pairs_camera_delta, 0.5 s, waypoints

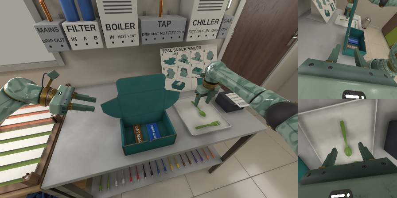R 304 22 680, 0 74 68, 96 -20 21, 66. L -225 20 471, 87 20 45, 24 62 -74, 44. Base. Head -14 42. Camera 1314, 0 -74 -67

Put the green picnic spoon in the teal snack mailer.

R: position x=-2 y=+7 z=+10 rotation rx=+0.0 ry=+0.7 rz=+0.7 grip=-37 | L: position x=+0 y=+0 z=+0 | base forward=+0 left=+0 turn_left=+0.0
